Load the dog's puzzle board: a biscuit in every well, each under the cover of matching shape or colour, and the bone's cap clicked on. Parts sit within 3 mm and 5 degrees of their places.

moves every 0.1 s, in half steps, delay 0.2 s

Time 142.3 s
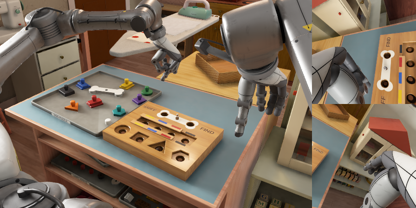C531 R553580372500600500571500570104t509490633i525612635m507613635r489613631e541559272 L508606477477597499403477493000t522453587i519451634m507453580r489457571e407563482

L444574449504490463500
L448588452504492463500
L455592459502492464500
L467588471502492464500
L478578483503492466500
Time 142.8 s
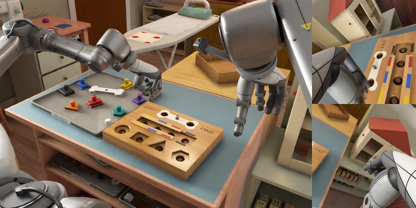C531 R552580372500600500571500570104t509490633i525612635m507613635r489613631e541558272 L497623466510599504402510485000t522453587i519451634m507453580r489457571e382576489

L489560493503494477500
L496542498501496490500
L500528500
L501522502
L501514502
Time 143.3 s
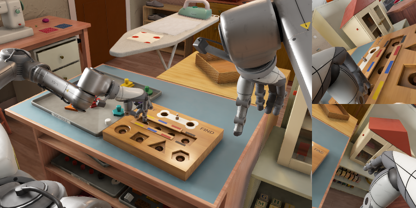C531 R552580372500600500571500570104t509490633i525612635m507613635r489613631e541558272 L493640461532594507408533480000t522453587i519451634m507453580r489457571e372601490

L500508500
L497504499
hold
hold
hold
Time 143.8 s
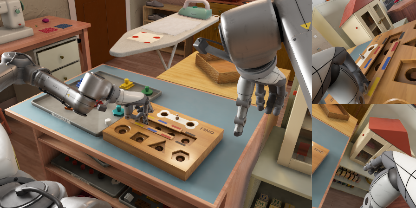C531 R552580372500600500571500570104t509490633i525612635m507613635r489613631e541558272 L493643461532594508408533479000t522453587i519451634m507453580r489457571e372604489

Li499497501
hold
L496502500i499496501
L493504500i499496501
Li499496501
L497502499i499495501
L498498501
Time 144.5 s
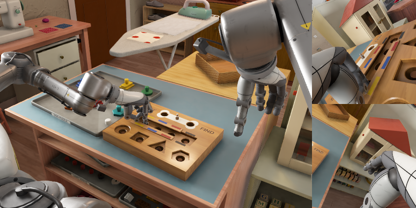C531 R552580372500600500571500570104t509490633i525612635m507613635r489613631e541558272 L492643461532594508408533479000t522453587i519449634m507453580r489457571e371604489

L498492501i499495502
L497482499
L499474498i500499500
L507462491i500503499e512464505
L519454484
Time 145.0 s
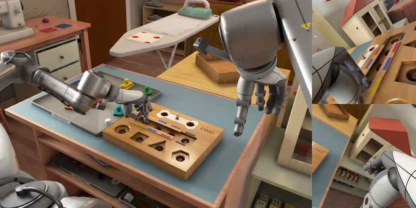C531 R552580372500600500571500570104t509490633i525612635m507613635r489613631e541558272 L492641462532594508408533479000t522452587i518445635m507453580r489457571e371602490

L540468469i500502499
L555492459i500501500
L547522465
L529540478i500501500
L510540489i500501500
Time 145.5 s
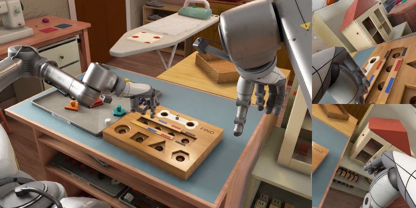C531 R552580372500600500571500570104t509490633i525612635m507613635r489613631e541558272 L500633456532594507408533479000t522452587i519448634m507453580r489457571e382598490

L501530497e503516498
L499522498
L499516498
L500512500
L498508501
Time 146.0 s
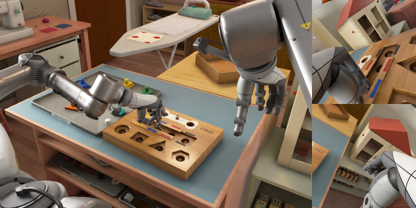C531 R552580372500600500571500570104t509490633i525612635m507613635r489613631e541558272 L504641453532594508408533479000t522452587i519450634m507453580r489457571e387605489

hold
Li500498501
hold
hold
L496504500
L494504501
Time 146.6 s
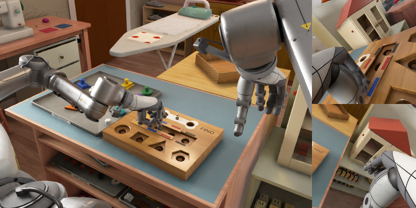C531 R552580372500600500571500570104t509490633i525612635m507613635r489613631e541558272 L505643453532594508408533479000t522452587i519448634m507453580r489457571e387606488

hold
L496502500
L497498499i499501500
L497492499
L497484499i500501500
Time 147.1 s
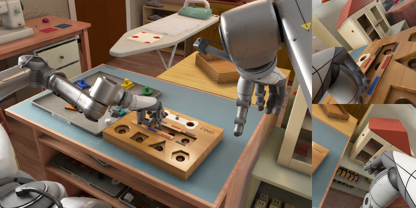C531 R552580372500600500571500570104t509490633i525612635m507613635r489613631e541558272 L504643453532594508408533479000t522452587i519447635m507453580r489457571e387606489

L499478498500502500500
L500468493500508500500
L500460484500514500500
L501464462499524503500
L504476444500532504500
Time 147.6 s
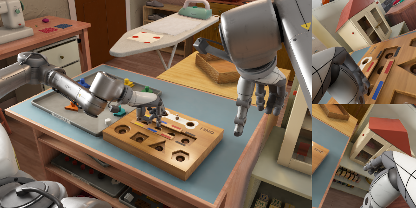C531 R552580372500600500571500570104t509490633i525612635m507613635r489613631e541558272 L504637452532594506407533483000t522452587i519448634m507453580r489457571e387601489

L506488436500536504500e525458499
L505496434500538504500
L504504432500538504500
L505512434500536504500
L505524449499536505500
